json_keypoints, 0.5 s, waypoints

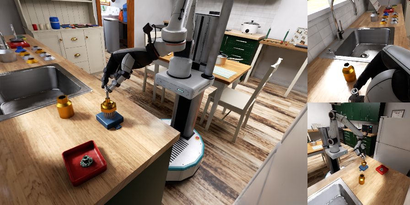R 657 64 168, 69 0 -73, 1 -100 1, 2, tips 21 49 177, 22 83 178, 10 63 94, -14 59 84, -31 58 76. Base. Camera 946 528 449, -65 -53 -55, -67 74 7
{"arm": {"points": [574.9, 63.8, 255.1, 657.2, 75.4, 167.8, 657.5, 53.0, 168.0], "thumb": [21.0, 49.3, 176.7], "index": [22.3, 83.4, 178.3], "middle": [9.5, 62.7, 94.3], "ring": [-14.5, 59.5, 83.9], "little": [-31.0, 57.7, 76.4]}, "base": [0.0, 0.0, 0.000]}

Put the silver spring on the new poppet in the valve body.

{"arm": {"points": [574.9, 63.3, 246.4, 657.3, 73.8, 159.2, 657.5, 53.8, 159.3], "thumb": [21.9, 54.7, 175.2], "index": [23.4, 78.9, 176.2], "middle": [9.4, 62.5, 94.7], "ring": [-14.3, 59.0, 84.3], "little": [-30.0, 57.7, 77.2]}, "base": [-0.1, 0.1, 0.000]}
